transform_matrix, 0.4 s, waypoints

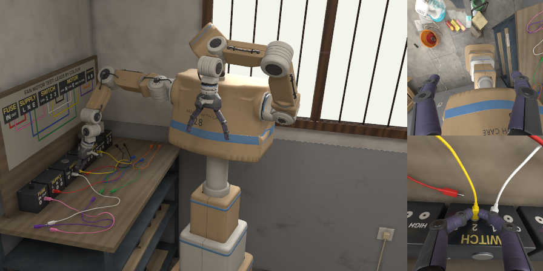R 144 -682 50, 8 -34 -94, 97 24 0, 5, tips 0 -10 144, 0 11 145. L 275 69 452, 0 0 -100, 0 -100 0, 126, tips 0 75 146, 0 -74 147. Base. Camera 1459 610 981, -84 -39 -38, -44 90 3
right matrix: -0.229 0.970 0.085 0.144 0.909 0.244 -0.338 -0.682 -0.348 0.000 -0.937 0.050; gripper: 0.005; thumb: 0.000 -0.010 0.144; index: 0.000 0.011 0.145
left matrix: 1.000 0.001 -0.002 0.275 0.001 -1.000 0.001 0.069 -0.002 -0.001 -1.000 0.452; gripper: 0.126; thumb: 0.000 0.075 0.146; index: 0.000 -0.074 0.147
base: 0.000 0.000 0.000

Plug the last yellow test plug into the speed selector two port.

right matrix: -0.230 0.970 0.083 0.144 0.909 0.244 -0.336 -0.681 -0.347 -0.002 -0.938 0.050; gripper: 0.012; thumb: 0.000 -0.016 0.145; index: 0.000 0.015 0.146
left matrix: 1.000 0.001 -0.003 0.275 0.001 -1.000 0.003 0.069 -0.003 -0.003 -1.000 0.452
